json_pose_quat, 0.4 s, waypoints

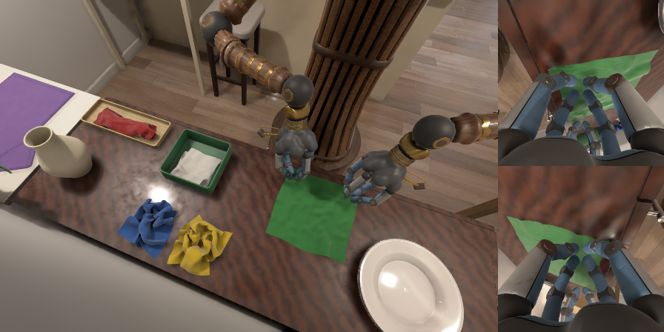R 654 -79 38, 35 24 -90, -71 70 -9, 16, tips 0 -18 179, 19 0 179, 0 18 179, -18 0 179. L 656 116 38, 32 -26 -91, 74 67 7, 18, tips 0 19 179, 22 -1 180, 0 -19 179, -19 0 179. Base. Camera 1036 -112 745, -44 -15 -88, -35 93 2
{"right": {"position": [0.654, -0.079, 0.038], "rotation": [0.214, -0.387, 0.896, 0.044], "gripper": 0.016, "thumb": [0.000, -0.018, 0.179], "index": [0.019, 0.000, 0.179], "middle": [0.000, 0.018, 0.179], "ring": [-0.018, 0.000, 0.179]}, "left": {"position": [0.656, 0.116, 0.038], "rotation": [0.204, 0.402, 0.891, -0.054], "gripper": 0.018, "thumb": [0.000, 0.019, 0.179], "index": [0.022, -0.001, 0.180], "middle": [0.000, -0.019, 0.179], "ring": [-0.019, 0.000, 0.179]}, "base": [0.000, 0.000, 0.000]}

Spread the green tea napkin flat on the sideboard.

{"right": {"position": [0.681, -0.076, 0.033], "rotation": [0.201, -0.387, 0.898, 0.048], "gripper": 0.020, "thumb": [0.000, -0.020, 0.179], "middle": [0.000, 0.020, 0.179], "ring": [-0.019, 0.000, 0.179]}, "left": {"position": [0.682, 0.108, 0.033], "rotation": [0.206, 0.403, 0.890, -0.053], "gripper": 0.020, "thumb": [0.000, 0.020, 0.179], "index": [0.021, 0.000, 0.179], "middle": [0.000, -0.020, 0.179], "ring": [-0.020, 0.000, 0.179]}}
